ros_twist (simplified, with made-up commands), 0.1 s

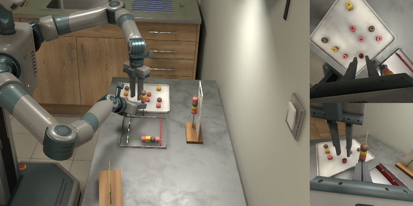R 638 -29 61, 54 72 -44, 80 -60 0, 2. L 601 55 63, 0 0 -100, 80 -60 0, 32. Base. Camera 695 -1573 1005, 0 86 -51, 100 2 3

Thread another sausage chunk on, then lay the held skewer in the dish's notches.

right_twist: {linear: {x: 0.000, y: 0.000, z: 0.000}, angular: {x: 0.00, y: 0.00, z: 0.00}}
right_gripper: {position: 0.000}
left_twist: {linear: {x: 0.001, y: 0.000, z: -0.123}, angular: {x: 0.00, y: 0.00, z: 0.00}}
left_gripper: {position: 0.032}
cmd_vel: {linear: {x: 0.000, y: 0.000}, angular: {z: 0.00}}
